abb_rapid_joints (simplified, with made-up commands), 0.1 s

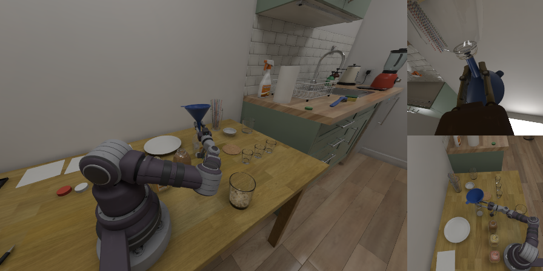R joints 32 106 68 85 -28 24 79, 321 240 909, 24 96 17, -97 24 0, 17. Camera 47 -262 1155, 45 76 -47, 86 -51 0
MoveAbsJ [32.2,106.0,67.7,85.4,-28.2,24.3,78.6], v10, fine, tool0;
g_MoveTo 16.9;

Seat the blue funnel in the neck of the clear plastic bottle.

MoveAbsJ [31.8,108.7,66.2,82.7,-29.4,26.4,77.2], v150, fine, tool0;
g_MoveTo 0.0;
